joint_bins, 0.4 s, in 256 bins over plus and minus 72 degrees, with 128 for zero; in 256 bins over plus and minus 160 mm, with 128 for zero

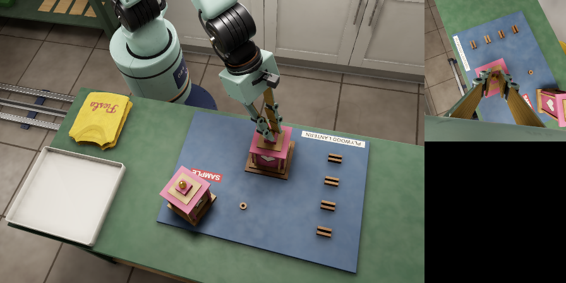R joints 35 17 116 7 26 -12, 633 -406 197, 32 -16 -93, -49 -87 -1, 21. Torso joints 14. Camera 733 -916 1103, -25 42 -87, 95 29 -13

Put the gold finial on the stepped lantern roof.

128 128 129 128 127 128 22 128
